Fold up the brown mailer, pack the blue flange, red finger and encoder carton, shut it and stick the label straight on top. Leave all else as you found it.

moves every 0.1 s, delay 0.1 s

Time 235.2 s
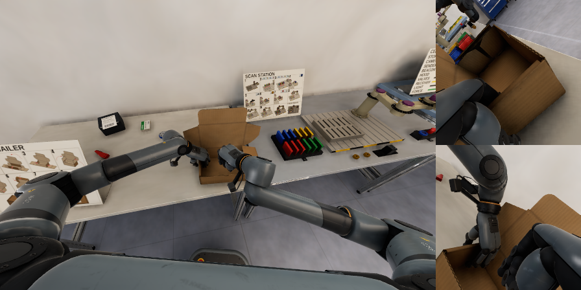C550 R506633335481595527442467575000t524543581i523547624m506544575r487540567e607600259 L475665352492599510401493492016t517471623i525438625m506438625r486439621e397593284 E504550

R526495512501484502500 Lt500496500i499506500m500505500r501506500
R520500510501487502500 Lt500496500i499506500m500505500r501506499
R518501510501486501500 Lt500501500i499506500m500506500r500501499
R515500509501487502500 Lt501492498i500505498m500502499r500502499
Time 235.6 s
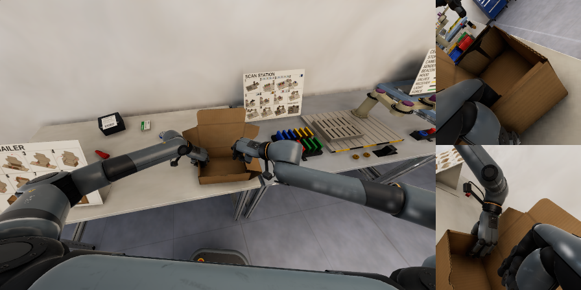C550 R519631339472594522424465555000t524543581i523547624m506544575r487540567e618575262 L475665352492599510401493492007t516468624i524444625m506444625r487445622e397593284 E504550

R506501506500490503500 Lt503479492i499510495m500504497r500503499
R503502503500493501500 Lt504467486i499515492m500506496r500504498
R512499506501496499500e481446525 Lt505466485i499517492m500508496r500505498
R516498509502498499500e482456519 Li499518491m500509495
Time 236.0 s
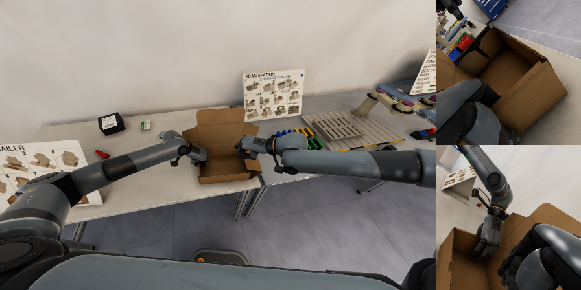C550 R523631342466592518418461542000t524543581i523547624m506544575r487540567e616552273 L475665352492599510401493492004t517466623i524445625m506445624r487446621e397593284 E504550

R513499508502497500500
R509501504500495500500
R508501503500495500500 Lm500509496
R507501504501495500500
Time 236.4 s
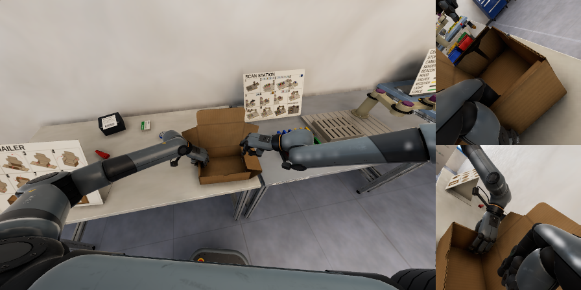C550 R528630345465592519416460537000t524543581i523547624m506544575r487540567e609538280 L475666352492599510401493492003t516465623i524445624m506445624r487446621e397593284 E504550

R507501504501495500500
R506501504500495500500
R506500504501495501500e495500505
R507500504501495501500e498503503
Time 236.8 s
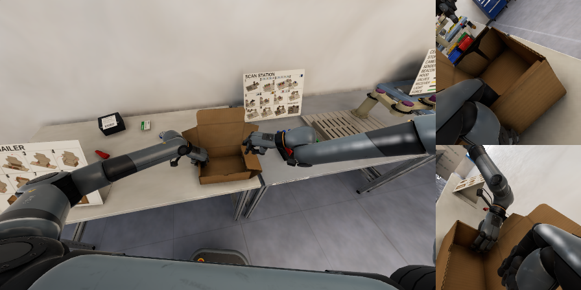C550 R531631347463591518414459530000t524543581i523547624m506544575r487540567e606535283 L475665352492599510401493492003t517465623i524445624m506445625r487446621e397593284 E504550

R512500508501492501500e495504507
R525501518504482503500e489513516
R534503523505475504500e487524519
R530503519503478503500e489529517
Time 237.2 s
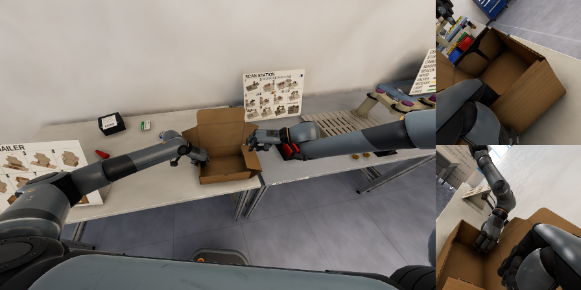C550 R538630352458590515411456514000t524543581i523547624m506544575r487540567e603537287 L475665352492599510401493492003t517465623i524445625m506445625r487446621e397593285 E504550

R520502512501486502500e492524512
R509500505501494501500
R502499500
R500499499500500500500
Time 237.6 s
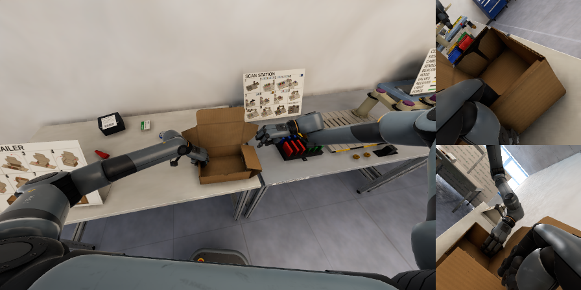C550 R547631357453588508412453492000t524543581i523547624m506544575r487540567e600546291 L475665351492599510401493492003t517465623i524445624m506445625r487447621e397593284 E504550

R500500500
hold
L500500500
R500500500
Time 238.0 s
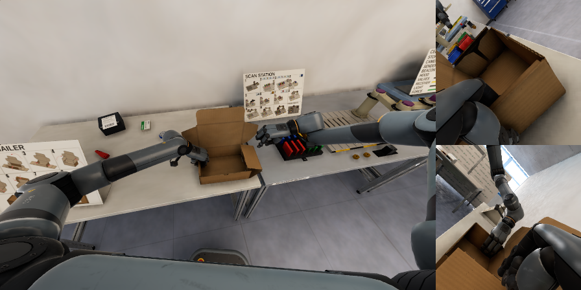C550 R547631357453588508412453492000t524543581i523547624m506544575r487540567e600546291 L475665352492599510401493492003t517465623i524445625m506445625r487447621e397593284 E504550

L500499498
hold
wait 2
Rt500501503i500505502m500500502
Rt498498519i502520505m500502514r500499506
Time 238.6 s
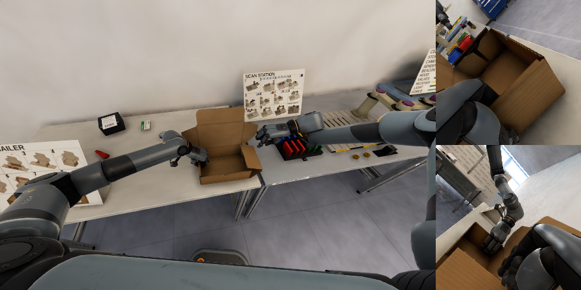C550 R547631357453588508412453492000t524543581i523547624m506544575r487540567e600546291 L475665351492599510401493492003t517465623i524445625m506445625r487447621e397593284 E504550

Rt496479538i504540504m500516535r500503528
Rt494455538i505548499m500545545r498532550
Rt495448521m500553532r496559545
Rt498466504i502521495m500543513r495556523
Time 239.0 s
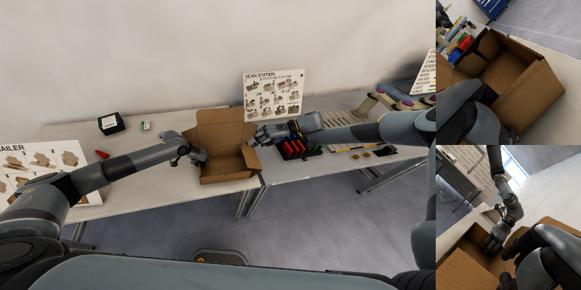C550 R547631357453588508412453492033t520524619i527585628m506560612r487545599e600546291 L475665351492599510401493492003t517465623i524445625m506445625r487447621e397593284 E504550

Rt499484498m500523501r497536503
Rt500494498m500511499r499516498
hold
hold
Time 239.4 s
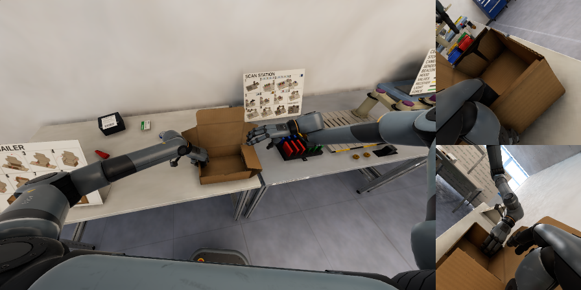C550 R547631357453588508412453492096t517489622i529606624m506605625r482604622e600546291 L475665351492599510401493492003t517465623i524445625m506445625r487447621e397593284 E504550

Rt500499500
hold
hold
hold
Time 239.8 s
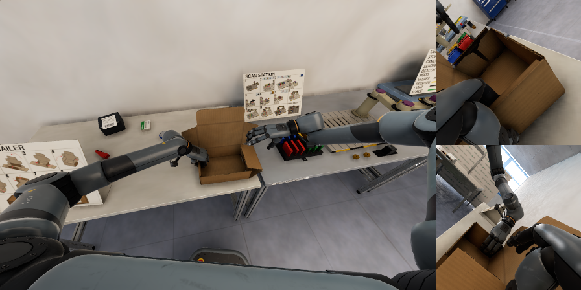C550 R547631357453588508412453492096t517487622i529606623m506607624r482607621e600546291 L475665351492599510401493492003t517465623i524445625m506445625r487447621e397593284 E504550

Lt504469485i498519492r500506497
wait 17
R500501500t500503501i500499500m500499500r500499500
R499504501500499502500t500512501i499494501m500493500r501494500
R499509503500498504500t500517501i499489501m500488500r501488500e498518503
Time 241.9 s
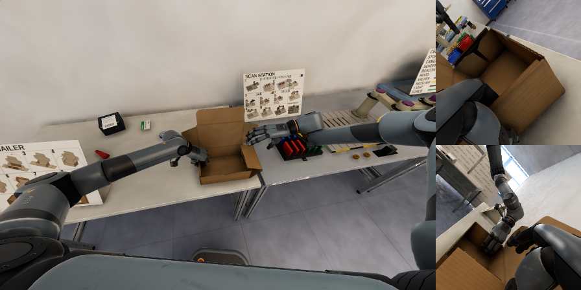C550 R547631357452588508412453492096t517489622i529605624m506606624r482606621e600547292 L475665351492599510401493492003t517465623i524445625m506445625r487447621e397593284 E504550

R499516505499498507500t500514500i499486500m500487500r501488500e495532505 Le500500500
R499522506499497509500t500511500i499487500m500488500r501488500e491542506
R497524504499498509500i499494500m500489500r501489500e489542505
R496524502499499508500i499494500m500495500r500495500e487538503
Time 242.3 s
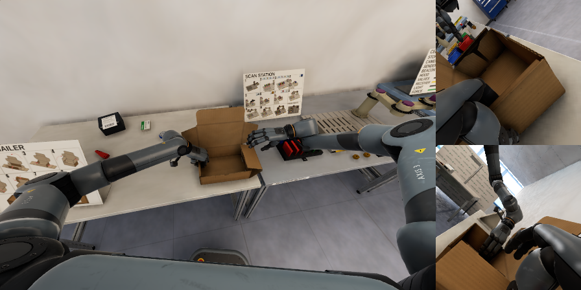C550 R546639359443582505418443489066t517507623i527588624m506590624r484590621e597559294 L475665351492599510401493492003t517465623i524445625m506445625r487447621e397593284 E504550

R494521501499499506500t500501500i500499500m500499500r500496500
R492517499500500504500t500505500i500496500m500500501
R489513498t499500500i500498500m500498500
R487509498t500503500i500497500m500498500r500495500
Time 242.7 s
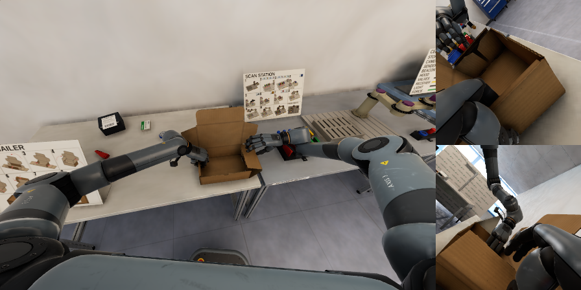C550 R544647360436577504423437489058t517511623i527584624m506587625r484585621e592573295 L475665351492599510401493492003t517465623i524445625m506446624r487447620e397593284 E504550

R483507497500500499500t500498500i500500501m500498499r500499500
R484501498500500497500t501498500m500499500r500501500
R484499497501500495500i500501500
R484499497501500494500r500501500
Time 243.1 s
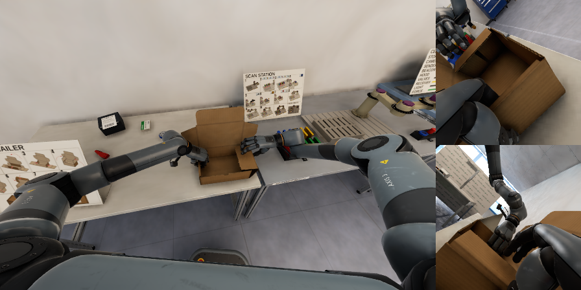C550 R537649358439579504421440489059t517509623i527584625m506585624r484584621e591572295 L475665351492599510401493492003t517465623i524445625m506446624r487447620e397593284 E504550

R486500497501500492500
R489502498502500490500
R494505499502500488500
R497507499502500487500
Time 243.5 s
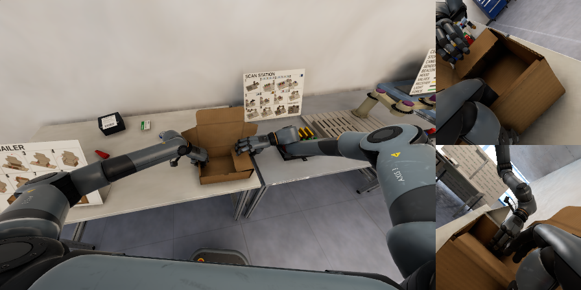C550 R532650358450587506414451488060t517508623i527584625m506584625r484584621e592566296 L475665351492599510401493492003t517465623i524445625m506446624r487447620e397593284 E504550

R499507499502500489500t500502501
R500505500501500493500e501497499
R500502500
R500501500500500499500t500501500r500498500
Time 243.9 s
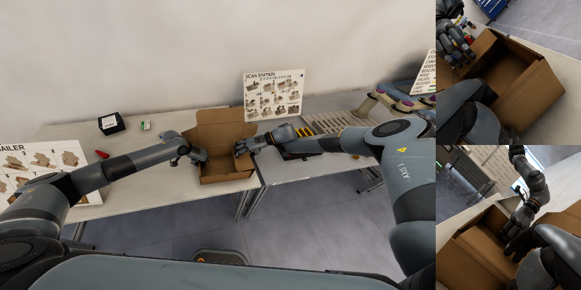C550 R532653358463593507408464487059t517509624i527584625m506584625r484584621e592562297 L475665351492599510401493492003t517465623i524445625m506446624r487447620e397593284 E504550

Rt500505500i500497500m500498500r500495500
Rt500511499i499493500m500496500
Rt500515498i499491499m500496499
Rt500509499i500495500 Lt503468486m500508496r500504498
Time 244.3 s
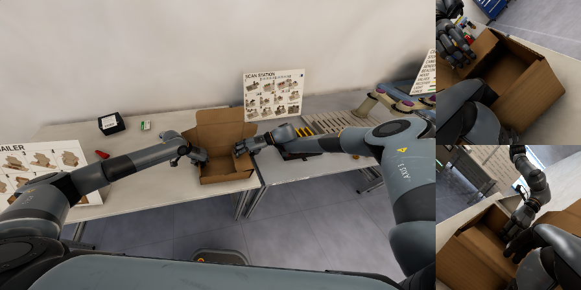C550 R532653358463593507407464487051t517514624i527580625m506582625r484580621e592562297 L475665351492599510401493492003t517465623i524445625m506446624r487447620e397593284 E504550

Rt500507499i500495500m500495500r500495500
Rt500504500i500496500m500495500r501492500
R500500500501500500500t501508499i500494499m500495500
R499501499502500498500t502519496i499490498m500494499
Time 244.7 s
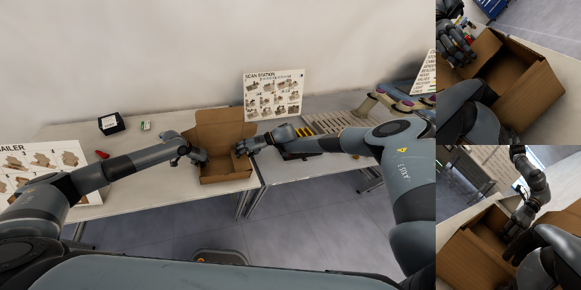C550 R532653358463593507407464487040t517519623i526575625m506576624r485574621e592562297 L475665351492599510401493492003t516465623i524445625m506446624r487447620e397593284 E504550

R497503499502500496500t503529491i499485496m500492498
R496505499504501494500i499487497
R494506498505501493500t502525492i499486497m500491499r500497500
R494507498506501493500i499489497m500492499r501493500 L503499499
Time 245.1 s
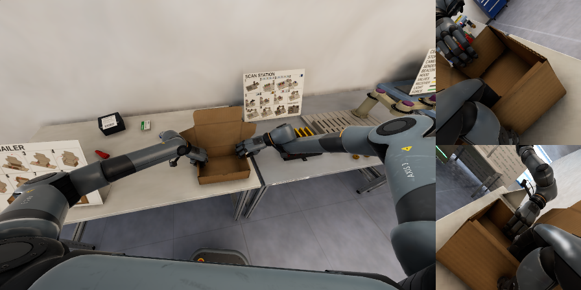C550 R532655358470595512405472487016t517533620i525562622m506568622r485571621e593561297 L474665351492599510401492492003t516467624i524447625m506447624r487448620e396593284 E504550

R494508498507500493500t502522493i499490498m500492499r501492500
R494509497506500493500t503523491i499492498m500494499r501492500
R495510497506500493500m500496500
R495513498505500494500i499491497
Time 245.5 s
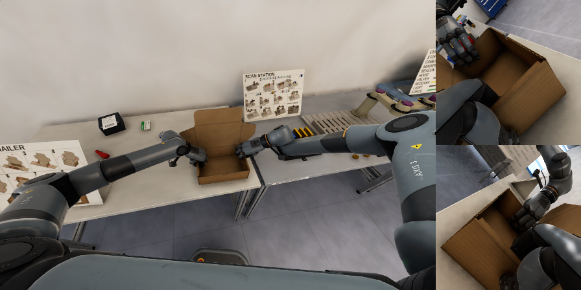C550 R532657358482596522402484487004t516537620i524557622m506559621r486562621e594558296 L473665352491599510401492491003t516467624i524447625m506447624r487448620e396593284 E504550

R496516499505500494500
R497517500504499495500 L506499501
R498515500502499498500 Lt504466484i499516492m500506497r500502499
R499513500501500501500
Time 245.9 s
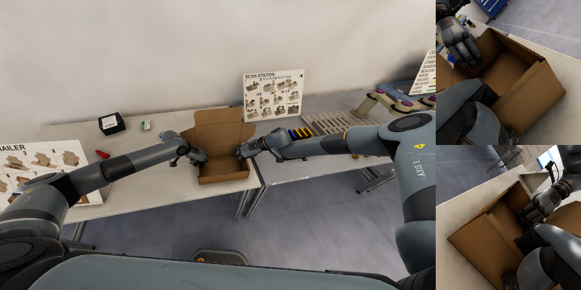C550 R533660359489595529401493486004t515538620i525558622m506559622r486561621e595558296 L474665352491599510401492491003t516467624i524447625m506447624r487448620e396593284 E504550

R501512500500500504500
R501512500499499506500
R501512500498499507500r500496498
R502512500498500507500
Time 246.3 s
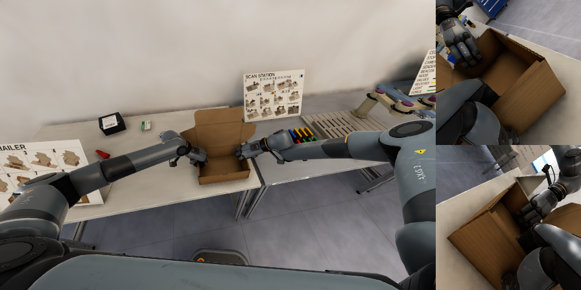C550 R533660359483594530402486486004t515539619i525558622m506560622r486561621e597561295 L474665352491599510401492492003t516467624i524446624m506447624r487448620e397593285 E504550

R502511500498500507500
R503511501498500507500
R503511501498500507500
R503511501498500505500
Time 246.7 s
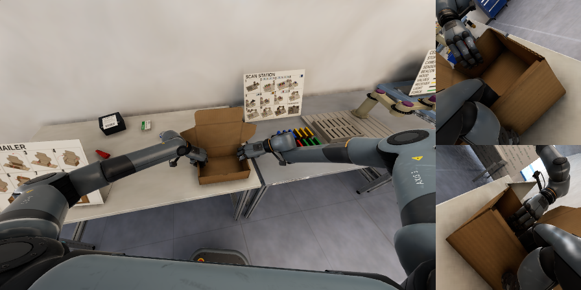C550 R534660359472592528404475486003t515540619i525559623m506561623r486562621e599565293 L474665352492599510401492492003t516467624i524446624m506447624r487448620e397593285 E504550

R503511500499500503500
hold
hold
R501510500502501498500t505514495i499490496r500495498
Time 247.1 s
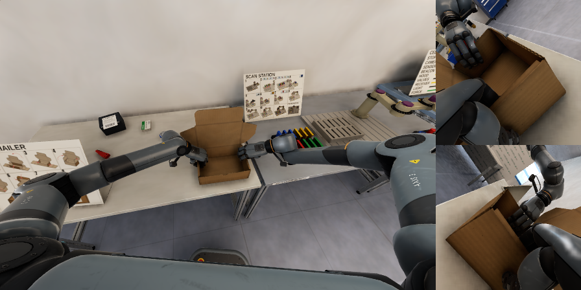C550 R534661359468591528405471486003t514541618i525559623m506562623r486563621e599568292 L474665352492599510401492492003t516466624i524446624m506447624r487448620e397593284 E504550

R499510500505501496500t502507498i500495498m500498499r500498499 L504500501
R497510499510502493500t500501500i500499500m500499500r500499500 L503500501
R495510498514503490500t500501500i500499500m500499500r500499500 L502500501
R495507498515503490500
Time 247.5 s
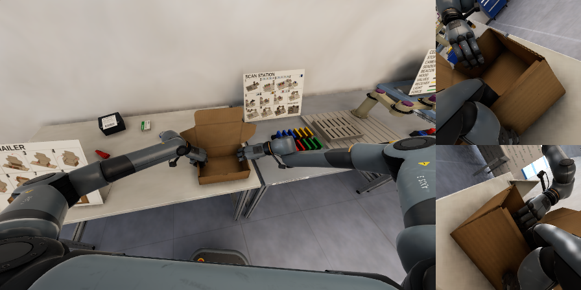C550 R533662359476589538403480485006t514539619i525560623m506562623r486563621e601567290 L474665351492599510401493492003t516466623i524446625m506447624r487448620e396593284 E504550

R494503498515502492500t501503499 L501499500
R495503498514501495500t503495502i500504501m500503501 L501499499
R495505498514500496500t504497503i500503501m500502501r500496500 L500499499
R496506499513500497500t504503501i500499500m500500501
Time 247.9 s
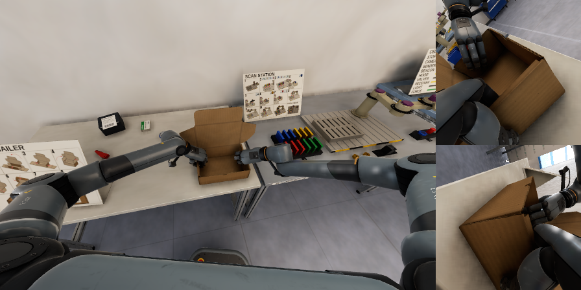C550 R532663358487581557401494485013t514533621i525562624m506563624r486562621e606572283 L474665351492599510401493492003t516466623i524445625m506446624r487448620e396593284 E504550

R498506499511501498500t502509498m500498499
R500506499509501499500t500509498
R501507499507500500500t499506498i500501500m500499500 L501500501
Rt499505499m500501501
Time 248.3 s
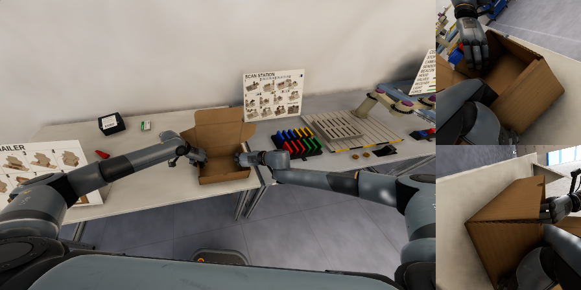C550 R532664359490573568401500486014t516531623i525561624m506561623r486559621e609581276 L474665351492599510401493492003t516465623i524445625m506446625r487447620e396593284 E504550

Rt499504499
Rt499504499i500501500
Rm500501500 L501501501
R501506500504499501500t499507498i500499500
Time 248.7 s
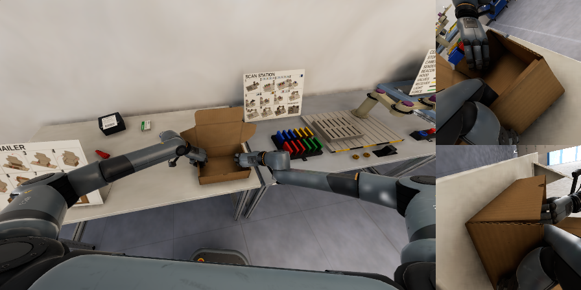C550 R532664359491573568401500486016t516530623i525563624m506562624r486559621e609582276 L474665351492599510401493492003t516465623i524445625m506446625r487447620e396593284 E504550

Rt502516495i499492498m500497499
R501505500t504527490i499486495m500493497 Lt504468485i498519491m500507496r500502499
R500504499t504531487i499485494m500492497
R500503499t504531487i499485495r500499500
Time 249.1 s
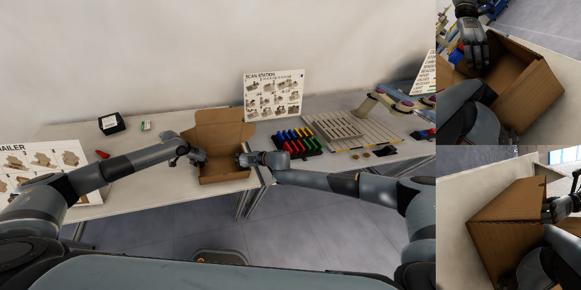C550 R532664359491573568401501487011t517532623i525559623m506559623r486559621e609582275 L474665351492599510401493492003t516465623i524445625m506446624r487447620e396593284 E504550

hold
Rt504530487i499489496
hold
hold
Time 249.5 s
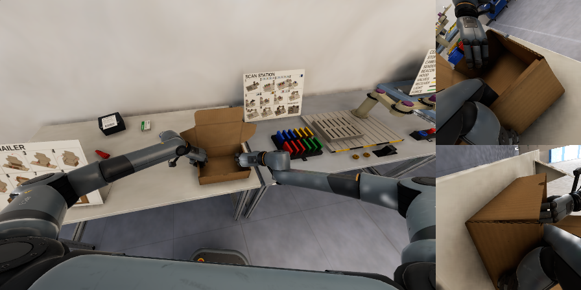C550 R532663359493572569401501488006t517534623i524556623m506557622r486558621e609582275 L474665351492599510401493492003t516465623i524445625m506446624r487447620e396593284 E504550

R499506499503497502500
R499507499
R499509499
R499511499t503529486
R499513498t504529487i499489495m500497499
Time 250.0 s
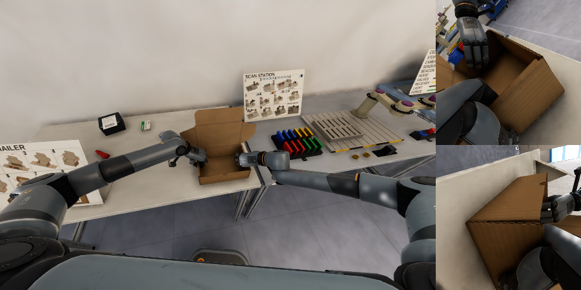C550 R532664359493573568401502488005t517534623i524556623m506557622r486558621e609582276 L474665351492599510401493492003t516465623i524445625m506446624r487447620e396593284 E504550

R499513499
R499513499
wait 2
Rt502515495i500495498m500498499
Rt501500500i500499500m500499500
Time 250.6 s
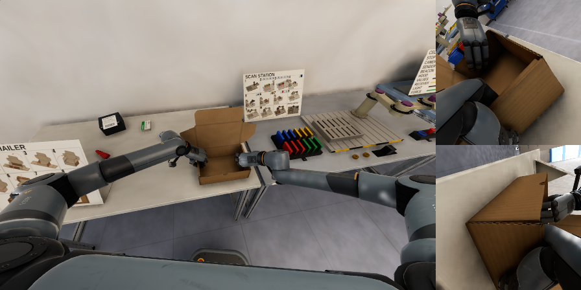C550 R532664359493573568401502488005t516534623i524556623m506556622r486558621e609582277 L474665351492599510401493492003t516465623i524445625m506446624r487447620e396593284 E504550

Rt500499500i500501500m500501500r500501500
Rt500500499i500502500m500503500r500502500
Rt501501499i500503500m500504500r500503500
Rt501501499i500504500m500504500r500504500
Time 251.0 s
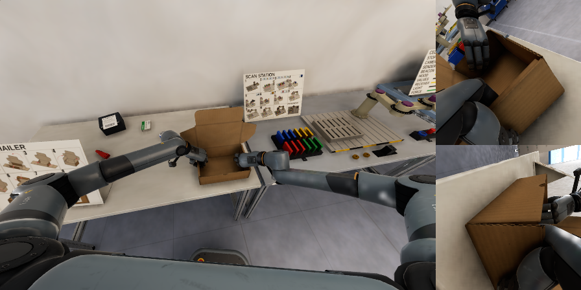C550 R532664359492573567401501487013t515529623i524557623m506559622r486560621e609582277 L474665351492599510401493492003t516465623i524445625m506446624r487447620e396593284 E504550

Rt501501499i500502500m500502500
hold
Lr500501500
hold
Rt501503499
Rt501504500
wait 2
Rt502504499
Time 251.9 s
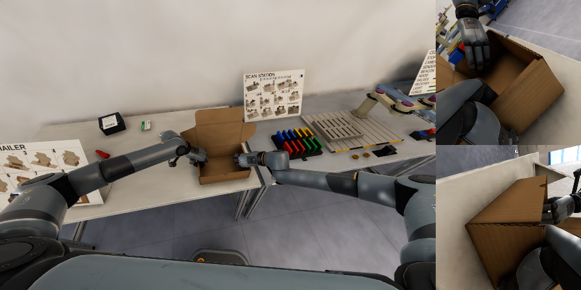C550 R532664359492573568401501487015t516528623i525559623m506561622r486563621e609582277 L474665351492599510401493492003t516465623i524445625m506446624r487447620e396593284 E504550

Rt502505499
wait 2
R502511500502499501500t501500500i500501502m500500502r501494500 Lt502483494i499510496m500504498
R503510501499499500500t501499501 Lt500499500i500501500m500501500r500501500
R503506502496498500500i500499502m500499502r501494500 L500501501t500501500i500499500m500499500r500499500
R503503503493498499500i500496500m500497500r501494499 Lt500501500i500498500m500498500r500498500
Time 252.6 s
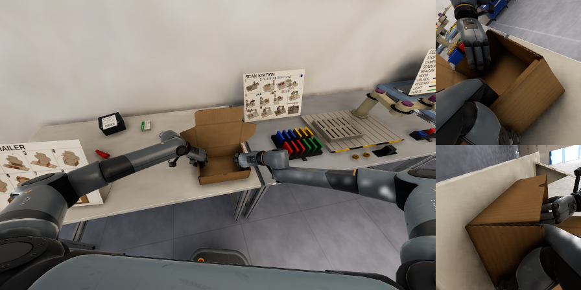C550 R531665358492576564401502486017t516527623i525560625m506561624r487557621e608579279 L474665351492599510401493492006t517467624i524444625m506445625r487447620e396593284 E504550

R504499504490499498500i499494500m500496500r500495499 L499501500t500501499i500498499m500498499r500497500
R503497504489499497500i499494500m500495500r500499500 Lt500502500i500498500m500497500r500496500
R503497503489500496500i499494500 L498500499t500507500i501491499m500490500r499491500
R503497502489500496500m500495500 Lt500512500i501485499m500485500r499486500
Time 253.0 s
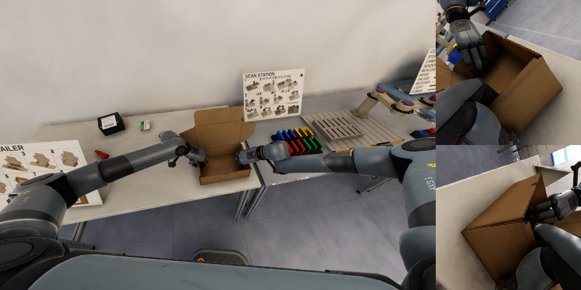C550 R532664358495586551401503485012t517527624i524555625m506556624r487554621e603567288 L473665350492599510401493492012t517469623i525440625m506441624r487443620e395592283 E504550

R503499502489500497500t500505499i500496499m500499500r500499499 Lt500510500i502483498m500487500
R502500502489501497500t501516496i499491496m500498498r500497499 Li501487498m500493500r499491501
R501501501489501497500t503528490i499485493m500495497r500496499 Li500498500
R500501501489500497500t504533486i498481490m500493496r500496498 Li500504501r500497500
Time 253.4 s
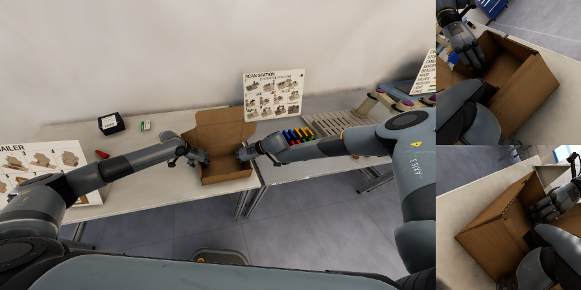C550 R533664359499594535401505485005t516532623i524552625m506553623r487553621e591555298 L473665350492599510401493492039t517480623i526422623m506427624r485428621e395592283 E504550

R500501501489500496500r500496498
R500502501490501496500i498480490m500492497
R500502501492501498500m500493497r500497499 L500500500
R500502501494501498500e492503504 Lt500499500
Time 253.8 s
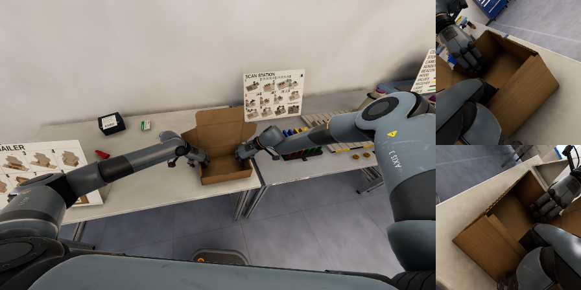C550 R533665359503597522401507484004t516532623i524552625m506552623r487552620e584552302 L473665350492599510401493492037t516480623i526426624m506427624r485427621e395592283 E504550

hold
R501503500
hold
hold
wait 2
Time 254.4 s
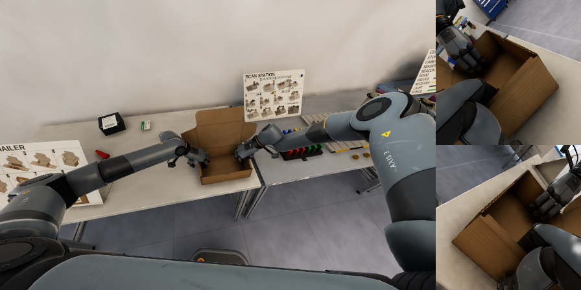C550 R533665359504598519401507485003t516532623i524552625m506552623r487552620e582552303 L473665351492599510401493492036t517479623i526427624m506427624r485427621e395592283 E504550

L501501501
hold
L501500501
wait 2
L500495500t500504500i500497500m500496500r500496500
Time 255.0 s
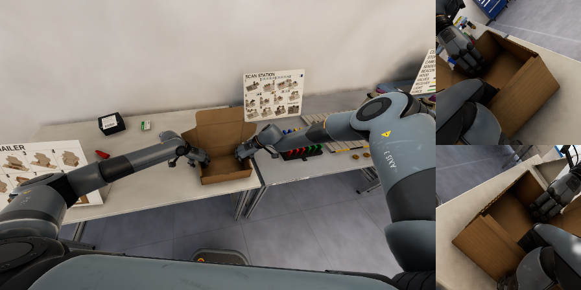C550 R533665359504598519401507485003t516532623i524552625m506552623r487552620e582552303 L473665351492599510401493492036t517479623i526427624m506427624r485427621e396592283 E504550

L500488500t500509500i501492500m500491500r499491500
L500479500t500514500i501487500m500486500r499486500
L501472500t500514500i501487500m500487500r499487500
L502467497500499499500t500509500
